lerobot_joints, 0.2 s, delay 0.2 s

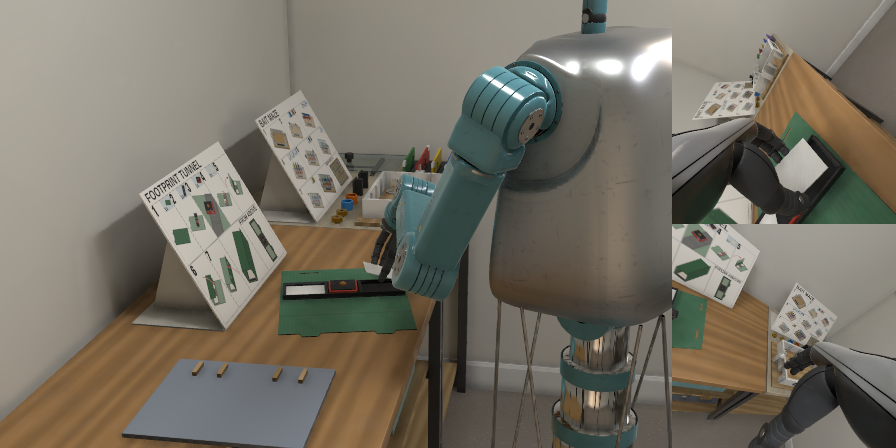R joints 24 43 -3 129 40 -100 28, 441 -317 252, 0 0 -100, 100 0 0, 96, tips 15 -12 123, 21 106 124, 4 106 125. L joints 27 5 -47 92 -1 -66 0, 487 8 52, 26 24 -93, -71 70 -2, 56, tips 15 -8 125, 21 -79 126, 4 -78 126. Torso joints 372. Base. Camera -674 1331 733, 66 -68 -32, -72 -69 -3
{"right_j1.pos": 24.2, "right_j2.pos": 43.1, "right_j3.pos": -3.4, "right_j4.pos": 128.8, "right_j5.pos": 39.9, "right_j6.pos": -100.1, "right_j7.pos": 27.9, "right_grip.pos": 100, "right_thumb_x.pos": 15.0, "right_thumb_y.pos": -12.0, "right_thumb_z.pos": 123.1, "right_index_x.pos": 21.2, "right_index_y.pos": 105.6, "right_index_z.pos": 124.3, "right_middle_x.pos": 4.0, "right_middle_y.pos": 106.3, "right_middle_z.pos": 125.3, "left_j1.pos": 27.1, "left_j2.pos": 5.4, "left_j3.pos": -47.4, "left_j4.pos": 92.2, "left_j5.pos": -0.7, "left_j6.pos": -66.0, "left_j7.pos": -0.2, "left_grip.pos": 58, "left_thumb_x.pos": 15.4, "left_thumb_y.pos": -8.2, "left_thumb_z.pos": 124.6, "left_index_x.pos": 21.3, "left_index_y.pos": -79.1, "left_index_z.pos": 125.8, "left_middle_x.pos": 3.8, "left_middle_y.pos": -78.4, "left_middle_z.pos": 125.7, "t1.pos": 372.2, "forward.pos": 0.0, "left.pos": 0.0, "turn_left.pos": 0.0}

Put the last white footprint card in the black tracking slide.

{"right_j1.pos": 24.2, "right_j2.pos": 43.0, "right_j3.pos": -3.3, "right_j4.pos": 128.8, "right_j5.pos": 40.0, "right_j6.pos": -100.1, "right_j7.pos": 27.9, "right_grip.pos": 100, "right_thumb_x.pos": 15.0, "right_thumb_y.pos": -12.0, "right_thumb_z.pos": 123.1, "right_index_x.pos": 21.2, "right_index_y.pos": 105.6, "right_index_z.pos": 124.3, "right_middle_x.pos": 4.0, "right_middle_y.pos": 106.3, "right_middle_z.pos": 125.3, "left_j1.pos": 26.8, "left_j2.pos": 5.5, "left_j3.pos": -47.4, "left_j4.pos": 92.0, "left_j5.pos": -0.7, "left_j6.pos": -65.3, "left_j7.pos": -0.3, "left_grip.pos": 42, "left_thumb_x.pos": 15.4, "left_thumb_y.pos": -10.5, "left_thumb_z.pos": 124.6, "left_index_x.pos": 21.3, "left_index_y.pos": -77.6, "left_index_z.pos": 125.8, "left_middle_x.pos": 3.8, "left_middle_y.pos": -77.6, "left_middle_z.pos": 125.6, "t1.pos": 372.1, "forward.pos": -0.2, "left.pos": 0.2, "turn_left.pos": 0.0}
